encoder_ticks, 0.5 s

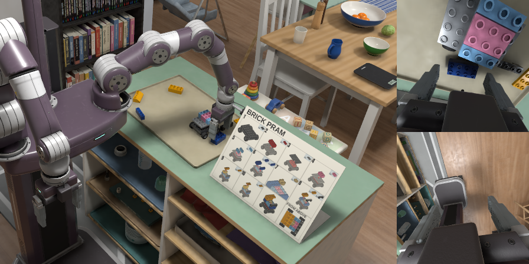R joints 2 0 25 118 -2 36 0, 349 -220 267, 0 0 -100, 0 -100 0, 94. L joints 73 64 7 84 0 27 114, 195 601 53, -1 0 -100, -11 99 0, 87. Torso joints 776. Base. Camera 1178 -671 1283, -51 60 -61, 70 71 11
2066,2047,2333,3395,2030,2462,2044,94,2873,2775,2122,2999,2049,2359,3343,87,776,0,0,2048

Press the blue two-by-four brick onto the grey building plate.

2065,2047,2333,3395,2030,2462,2046,94,2873,2808,2126,2974,2050,2347,3342,87,776,0,0,2048
